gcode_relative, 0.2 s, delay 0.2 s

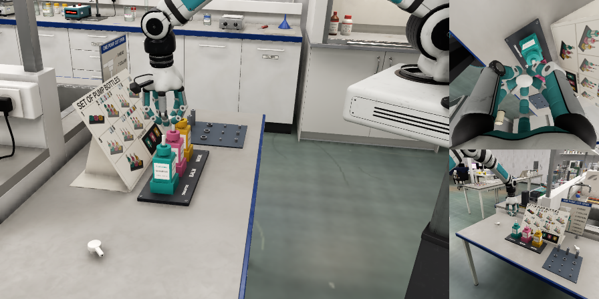R 608 314 237, 0 -9 -100, 64 -76 7, 24, tips 0 -19 145, 19 -6 146, 12 16 146, -11 16 146, -19 -6 145. Base. Camera -166 1035 633, 56 -71 -42, -77 -63 4

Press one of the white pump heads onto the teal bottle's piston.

G91 G1 X7.8 Y-2.4 Z-5.7 A-0.7 B-0.2 C-7.8 S8.6
M100 (thumb) 0.0 2.2 -1.5
M100 (index) -2.8 0.2 -4.0
M100 (middle) -1.5 -2.2 -4.0
M100 (ring) 1.5 -2.6 -4.1
M100 (little) 3.1 0.6 -3.3
